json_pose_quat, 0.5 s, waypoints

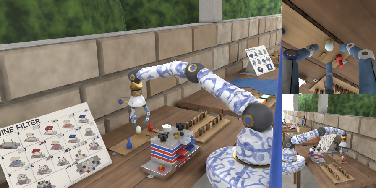R 681 -20 86, 0 -1 -100, 14 -99 1, 55, tips 0 -35 147, 31 18 147, -30 18 147. Base. Camera -229 998 630, 63 -73 -28, -77 -64 -5
{"arm": {"position": [0.681, -0.020, 0.086], "rotation": [0.003, 0.998, 0.070, -0.002], "gripper": 0.055, "thumb": [0.000, -0.035, 0.147], "index": [0.031, 0.018, 0.147], "middle": [-0.030, 0.018, 0.147]}, "base": [0.000, 0.000, 0.000]}

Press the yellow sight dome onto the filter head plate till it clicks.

{"arm": {"position": [0.682, -0.019, 0.062], "rotation": [0.006, 0.997, 0.074, 0.003], "middle": [-0.031, 0.018, 0.147]}}
